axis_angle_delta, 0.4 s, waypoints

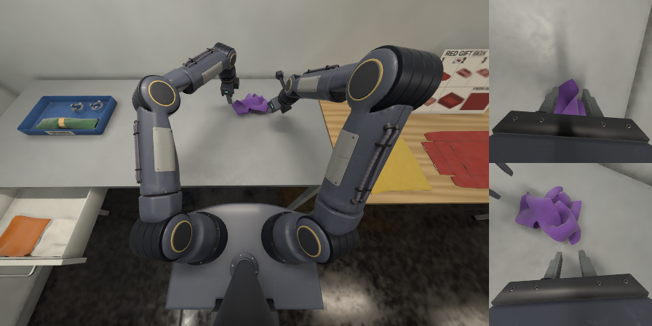R 608 -139 919, 44 20 -88, 50 -86 6, 32. L 685 64 923, 22 -3 -98, 96 -15 22, 46. Base. Head 0 63. Camera 37 0 1487, 45 0 -89, 0 -100 0

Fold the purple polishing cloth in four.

right position: 1.4 0.2 -0.3; rotation: -0.38 0.28 0.88 25.9
left position: 0.6 -0.4 -1.1; rotation: 0.02 1.00 -0.02 1.6
base: 0.0 0.0 0.0
